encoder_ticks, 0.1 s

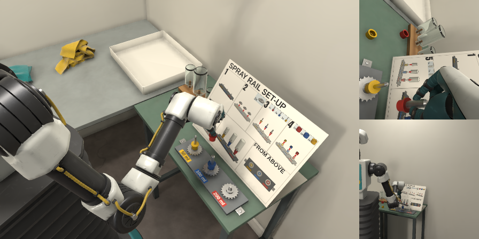R joints 9 17 108 25 -74 -39, 499 -298 913, 22 -26 -94, 78 63 1, 3, tips 15 33 124, 18 57 126, 7 45 63, -10 42 56, -22 42 51. Torso joints 420. Base. Camera -84 -578 1631, 56 40 -72, 59 -81 0
2150,2243,3271,2332,1205,1600,3,15,33,124,18,57,126,7,45,63,-10,42,56,-22,42,51,420,0,0,2048

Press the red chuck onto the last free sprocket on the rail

2100,2309,3292,2298,1242,1739,0,18,49,119,19,41,120,7,45,63,-11,42,57,-21,42,51,420,0,0,2048
